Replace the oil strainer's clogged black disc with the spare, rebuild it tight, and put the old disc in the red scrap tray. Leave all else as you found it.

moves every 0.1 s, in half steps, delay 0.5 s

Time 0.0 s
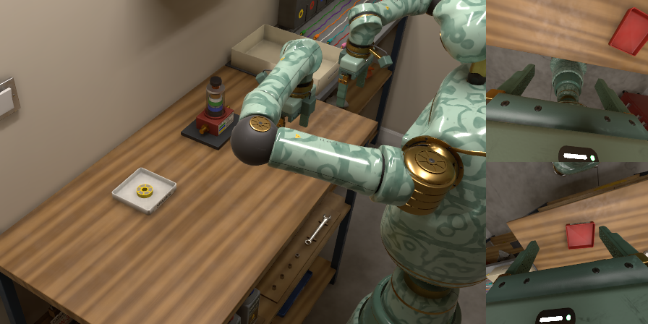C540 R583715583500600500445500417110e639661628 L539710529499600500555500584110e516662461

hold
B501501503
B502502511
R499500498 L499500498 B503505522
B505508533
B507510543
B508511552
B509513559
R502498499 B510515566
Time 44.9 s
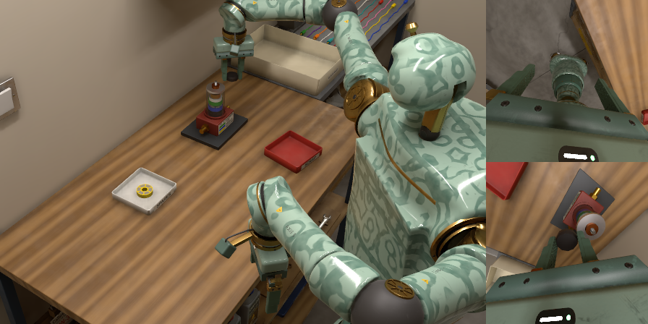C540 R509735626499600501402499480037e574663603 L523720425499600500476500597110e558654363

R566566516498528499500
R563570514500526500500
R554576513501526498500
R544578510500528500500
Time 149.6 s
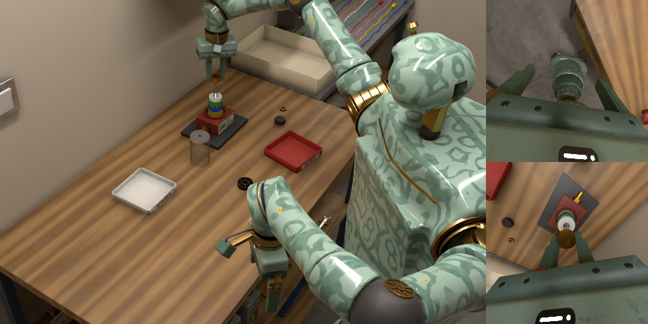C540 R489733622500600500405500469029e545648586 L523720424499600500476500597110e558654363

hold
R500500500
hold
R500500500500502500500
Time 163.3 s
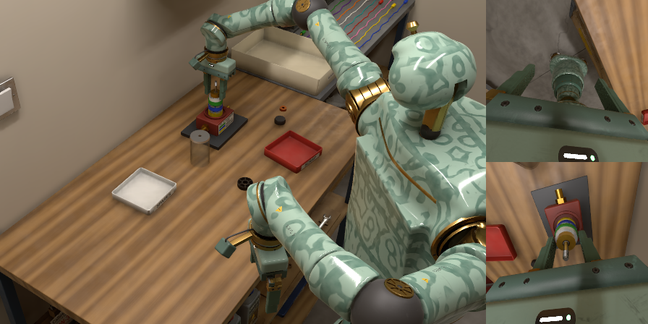C540 R489745622500600500402500521042e551662596 L523720425499600500476500597110e558654363

R500500500500516500475
R500500500500538500500
R500498500500568500500
R499498502500592500500
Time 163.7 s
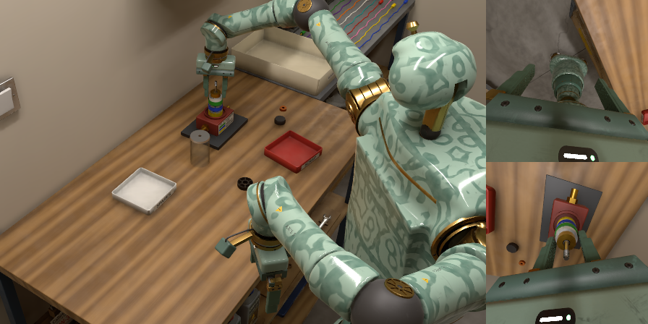C540 R489745622500600500400500503042e551662596 L523720425499600500476500597110e558654363

R499498502500604500500e488486489
R499498502498608499500
R499498502498608499500
R499498502498608499500
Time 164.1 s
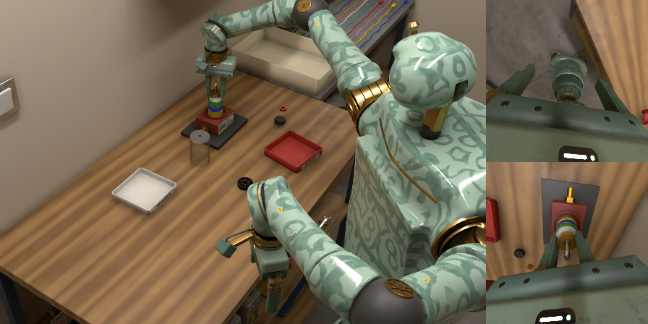C540 R489745622500600500408500540030e551662596 L523720425499600500476500597110e558654363

R499498502498608499500
R499498502498608499500
R499498502498608499500
R499498502498608499500
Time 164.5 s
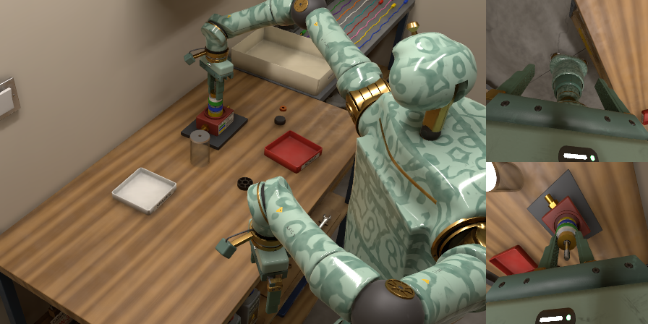C540 R489745622500600500465500594030e549659594 L523720424499600500476500597110e558654363

R499498502498608499500
R499498502498608499500
R499498502500608500500
R499498502500608500500
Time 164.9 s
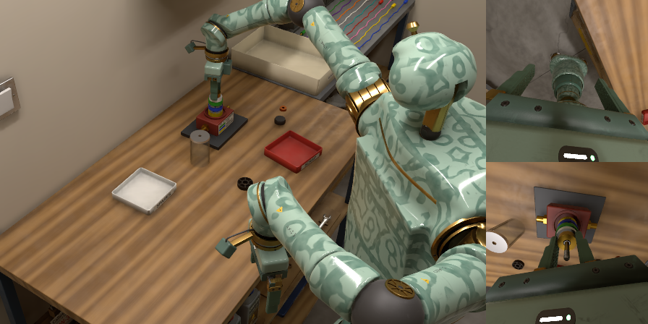C540 R489746622500600500534500594030e546657592 L523720424499600500476500597110e558654363

R499498502498608499500
R499498502498608499500
R499498502500608500500e474490478
R499500502500608500500
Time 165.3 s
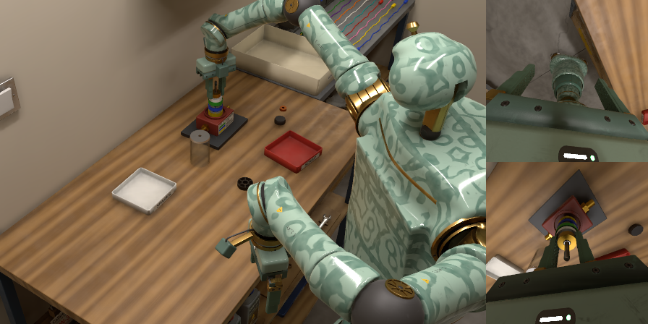C540 R489746622500600500595500531030e543655589 L523720424499600500476500597110e558654363

R499500502498608499500
R499500502498608499500
R499500502499608497500
R499500502499608497500
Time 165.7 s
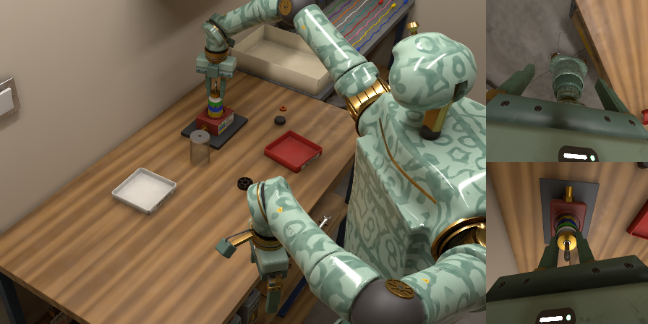C540 R489746622500600500592500461030e539653585 L523720424499600500476500597110e558654363

R499500502498608499500
R499500502500600500500
R498500503500564500500
hold
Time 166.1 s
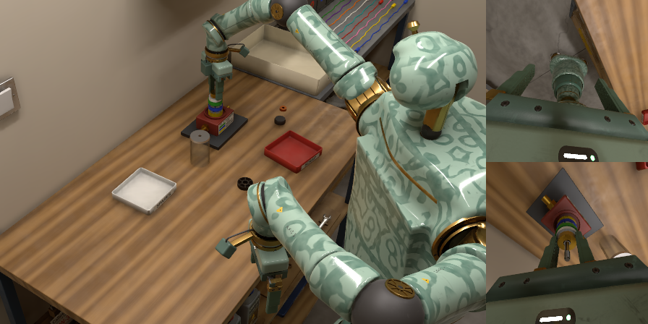C540 R490746622500600500536500407030e534652580 L523720424499600500476500597110e558654363

hold
hold
R499500502500500500500
hold
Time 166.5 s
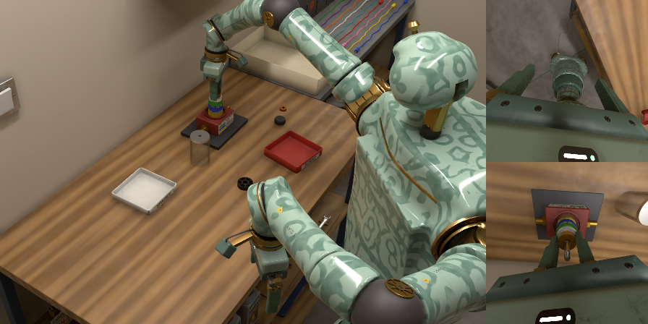C540 R489746621500600500469500405030e529652575 L523720424499600500476500597110e558654363

hold
hold
R500500500
hold
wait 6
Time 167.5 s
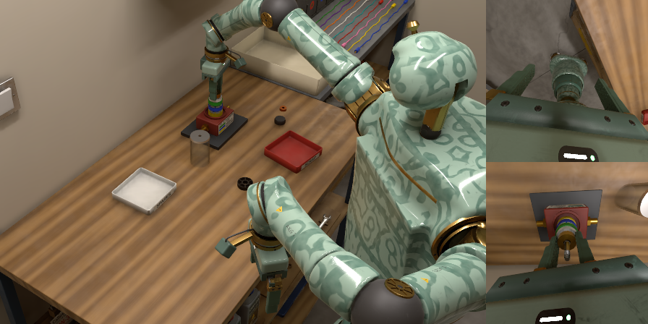C540 R489746621500600500469501405030e529652575 L523720425499600500476500597110e558654363

R500500500499484502512
R500500500499464502500
R502500501500434500500
R502498501502408501500
R500498500501396503500
R500500500500394500500
R500500500500394500500
R501500498502394501500
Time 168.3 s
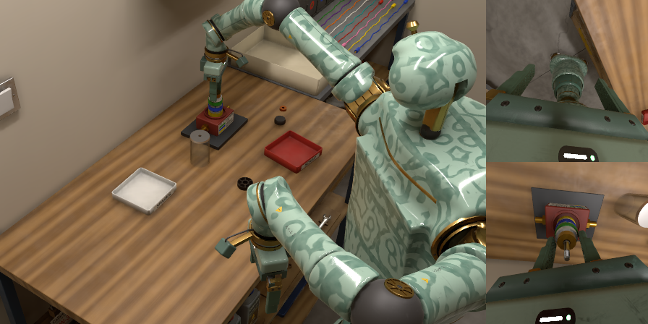C540 R489746622500600500506500400042e531652577 L523720425499600500476500597110e558654363

R501498498502394501500
R502498501502394501500
R502500501499394502500
R501500498499394502500
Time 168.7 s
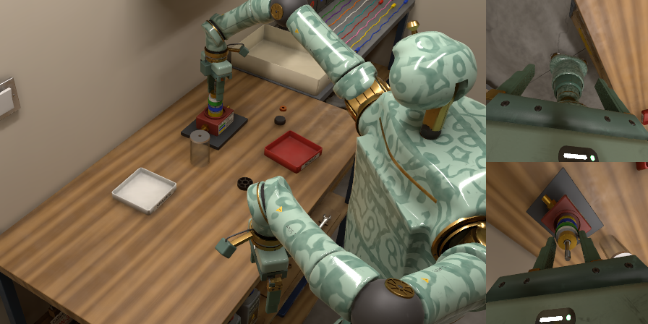C540 R489746622500600500577500436042e536652582 L522720425499600500476500597110e558654363

R500498500502394501500
R500498500502394501500
R501500498500394500500
R500500500499394502500
